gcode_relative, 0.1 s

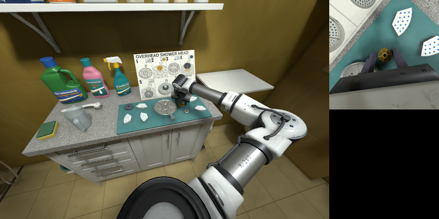R 806 -120 30, 43 -16 -89, -37 -93 0, 48. Camera 252 -1 501, 72 -1 -70, -1 -100 0

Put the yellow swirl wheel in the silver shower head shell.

G91 G1 X0.0 Y0.0 Z0.0 A0.0 B0.0 C0.0 S32.5
